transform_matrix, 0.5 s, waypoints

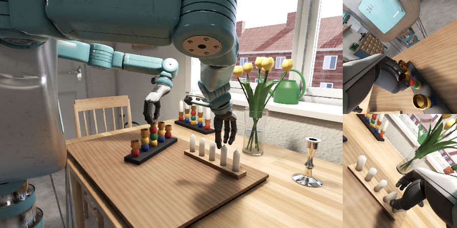R 579 -269 119, 0 0 -100, 98 18 0, 39, tips 15 19 125, 24 73 126, 6 74 125. L 488 7 154, 1 -1 -100, 93 37 0, 21, tips 22 -29 124, 24 -67 125, 5 -62 125. Base. Camera 19 -706 374, 60 77 -23, 79 -62 0
right matrix: -0.176 0.984 -0.003 0.579 0.984 0.176 0.005 -0.269 0.005 -0.002 -1.000 0.119; gripper: 0.039; thumb: 0.015 0.019 0.125; index: 0.024 0.073 0.126; middle: 0.006 0.074 0.125
left matrix: -0.370 0.929 0.007 0.488 0.929 0.370 -0.011 0.007 -0.013 0.002 -1.000 0.154; gripper: 0.021; thumb: 0.022 -0.029 0.124; index: 0.024 -0.067 0.125; middle: 0.005 -0.062 0.125
base: 0.000 0.000 0.000

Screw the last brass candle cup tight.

right matrix: -0.179 0.984 -0.001 0.579 0.984 0.179 0.001 -0.269 0.001 -0.001 -1.000 0.073; gripper: 0.015; thumb: 0.015 0.032 0.124; index: 0.024 0.061 0.126; middle: 0.006 0.061 0.125
left matrix: -0.700 0.714 -0.001 0.486 0.714 0.700 0.001 0.009 0.001 0.001 -1.000 0.155; gripper: 0.041; thumb: 0.018 -0.016 0.124; index: 0.024 -0.078 0.125; middle: 0.006 -0.078 0.125
